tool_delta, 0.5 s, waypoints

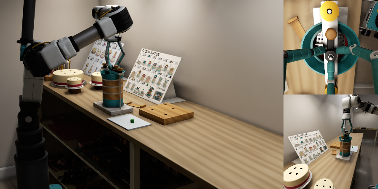R -157 435 2143, -1 100 3, -100 -1 -3, 23, tips 0 -18 198, 15 9 199, -16 10 199. Base. Camera 674, 0 26 96, 100 0 0

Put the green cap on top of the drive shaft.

R499500488500500500508t500496501i503501501m497501501 B500500500
